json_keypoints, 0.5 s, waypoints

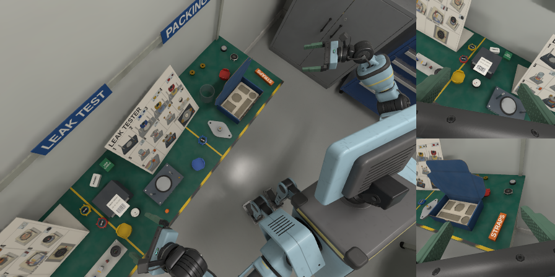R 666 -283 243, 59 66 -47, 75 -66 1, 110. L 379 652 312, 61 50 -61, 65 -76 3, 110. Base. Camera 412 439 1003, 19 -18 -97, -51 -86 6
{"right": {"points": [595.0, -361.6, 299.1, 616.9, -239.5, 242.2, 714.2, -325.7, 243.1]}, "left": {"points": [305.4, 592.1, 385.3, 421.0, 602.4, 313.6, 336.7, 701.3, 309.7]}, "base": [0.0, 0.0, 0.000]}

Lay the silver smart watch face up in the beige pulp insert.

{"right": {"points": [595.2, -361.7, 299.0, 617.1, -239.6, 242.1, 714.4, -325.8, 242.9]}, "left": {"points": [304.3, 593.9, 386.0, 419.0, 607.0, 313.2, 333.4, 704.9, 312.2]}}
